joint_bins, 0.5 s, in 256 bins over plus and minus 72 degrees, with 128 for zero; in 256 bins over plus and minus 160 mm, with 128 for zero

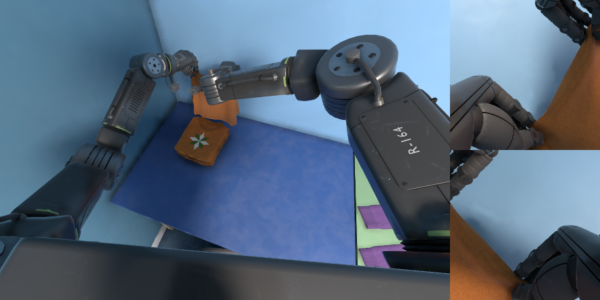R joints 96 -3 -122 71 33 -69 106, 677 38 1080, 48 -16 -86, 87 -6 50, 2, tips 9 29 104, 18 43 106, 2 44 107, -11 40 103, -23 40 92. L joints 45 22 -23 72 56 -47 -35, 717 163 1079, 48 -16 -86, -65 60 -47, 0, tips 16 -31 105, 18 -45 106, 4 -42 106, -11 -38 102, -23 -40 92. Torso joints 840. Base. Head 4 57. Camera 125 7 1496, 54 4 -84, 8 -100 0

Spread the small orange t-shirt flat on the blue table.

113 124 140 105 112 135 116 0 128 128 128 128 128 128 128 128 128 128 128 128 128 128 128 135 121 130 104 142 138 103 0 128 128 128 128 128 128 128 128 128 128 128 128 128 128 128 128 128 128 128 128 128
